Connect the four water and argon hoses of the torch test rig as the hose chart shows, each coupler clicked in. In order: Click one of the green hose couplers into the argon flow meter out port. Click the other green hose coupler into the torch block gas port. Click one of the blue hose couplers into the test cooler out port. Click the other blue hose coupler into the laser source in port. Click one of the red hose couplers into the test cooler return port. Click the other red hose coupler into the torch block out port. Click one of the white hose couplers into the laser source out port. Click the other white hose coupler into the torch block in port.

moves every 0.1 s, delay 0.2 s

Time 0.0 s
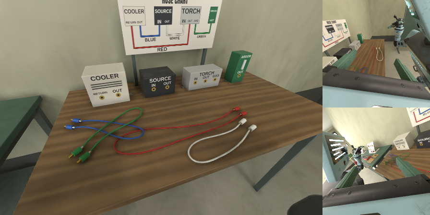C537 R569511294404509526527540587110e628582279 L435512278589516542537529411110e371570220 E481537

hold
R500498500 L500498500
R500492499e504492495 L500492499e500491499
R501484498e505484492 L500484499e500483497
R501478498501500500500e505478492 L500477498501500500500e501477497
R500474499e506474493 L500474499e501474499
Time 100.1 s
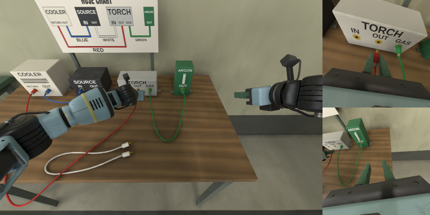C546 R575581341484564575598500521032e637517252 L467621391500566575600500501016e413577295 E500546

L500499511
L499499511
L500499511
L499500512
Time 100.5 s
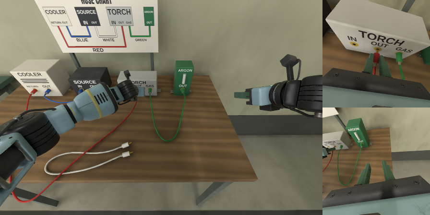C546 R575581341484564575598500521032e637517252 L467621397500566575600500501016e418576297 E500546

L499500514
L499500515
L499500514
hold
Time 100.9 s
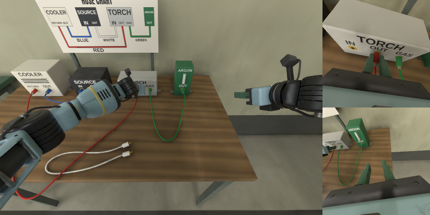C546 R575581341484564575598500521032e637517252 L467621401500567574600500500016e421575299 E500546

L498499506
L499499502
L499499499
L499499498
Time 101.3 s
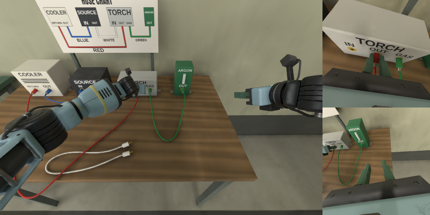C546 R575581341484564575598500521032e637517252 L467621401500568574600500501016e422575299 E500546

L499499498
hold
hold
L500499499500500500516
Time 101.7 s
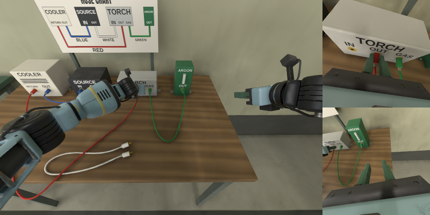C546 R575581341484564575598500521032e637517251 L467621400500566575600500500016e421575297 E500546

L500500500
hold
hold
hold
hold
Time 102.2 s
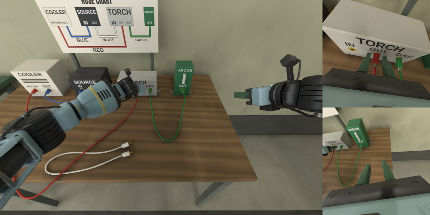C546 R575581341484564575598500521032e637517252 L467621401500566575600500500032e421575298 E500546

hold
hold
L500494493
L500486485
L499478475500501500500e472491495
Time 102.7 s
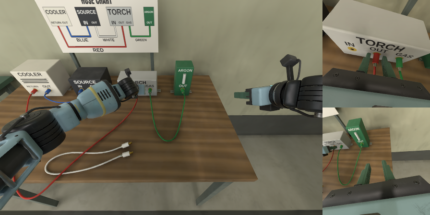C546 R575581341484564575598500521032e637517252 L467621400500566575600500500032e421575298 E500546

L498474466500504500500e464489491
L495475459501509500500e457491485
L493477456501514500500
L491483456501517500500
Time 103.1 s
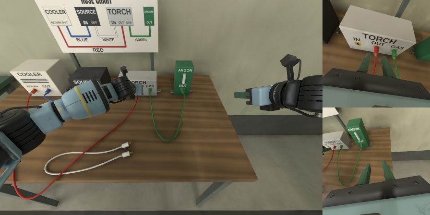C546 R575581341484564575598500521032e637517252 L466611388503566575600500496032e410572295 E500546

L491486458501518499500
L491489459501519499500
L492489460501519499500
L492492460501519499500e465485470
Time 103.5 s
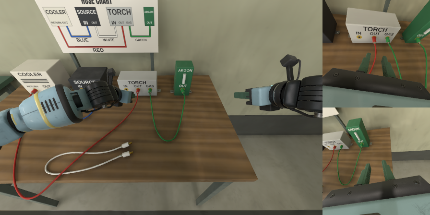C546 R575581341484564575598500521032e637517252 L463604369522564574596500472032e390569285 E500546

L491495460501519499500
L490498461501519499500
L490502462501519499500
L490505462501520498500
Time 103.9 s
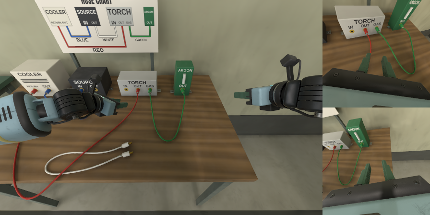C546 R575581341484564575598500521032e637517252 L459601352542562566584500446032e375564272 E500546

L490508463501519498500
L490510465501518498500
L491512466501517499500
L490513468501517499500
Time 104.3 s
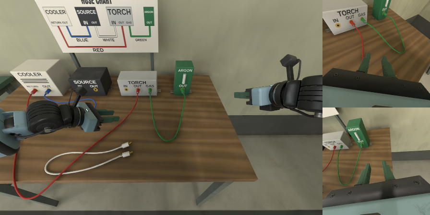C546 R575581341484564575598500521032e637517252 L454604336560561552566500425032e365559258 E500546

L490515469501516499500
L491516470501516498500
L494520471501516498500
L499521479501512499500
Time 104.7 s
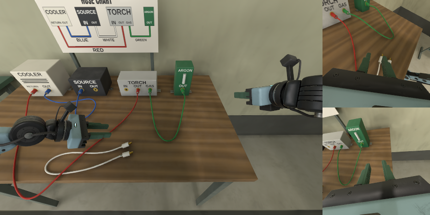C546 R575581341484564575598500521032e637517252 L450610322572559537545500411032e360557248 E500546

L504520491
L506514499500502500500
hold
hold
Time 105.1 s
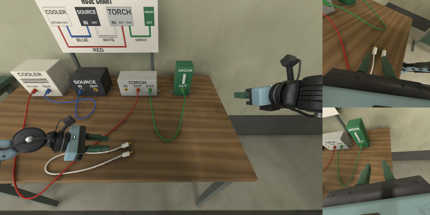C546 R575581341484564575598500521032e637517252 L451618315578557527532500405032e360560245 E500546

L500500500
hold
hold
L507504503
L514509506500501499500
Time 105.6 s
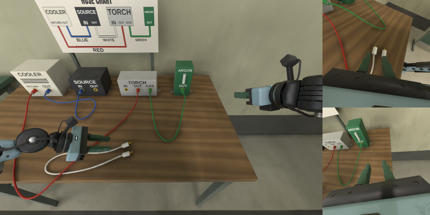C546 R575581341484564575598500521032e637517252 L451619315578557526532500405032e360561246 E500546

L520513509500502498500
L522516510501501497500
L519516508501501498500
L514515505
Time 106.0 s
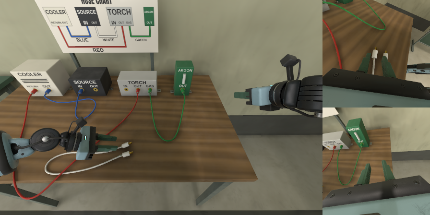C546 R575581341484564575598500521032e637517252 L458623318579555525530500405032e363565251 E500546

L509514503
L506513502
L503508501
hold
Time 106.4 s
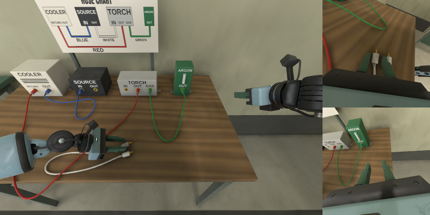C546 R575581341484564575598500521032e636517252 L463630320580554525530500404032e367571257 E500546

hold
L499500500500500500468
hold
L500500500
hold
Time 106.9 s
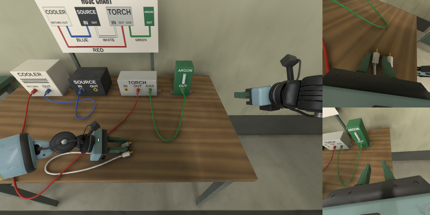C546 R575581341484564575598500521032e637517252 L464631320580554525530500404032e368572257 E500546

hold
hold
hold
L500490500
L499479501
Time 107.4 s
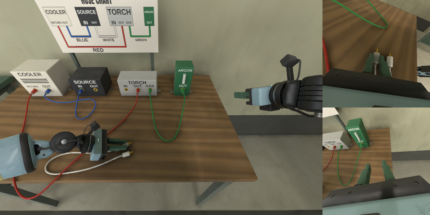C546 R575581341484564575598500521032e637517252 L464631320580554525530500405016e368572257 E500546

L494468507500496500500
L489463513500492500500
L481470522499488501500
L475482529499484502500
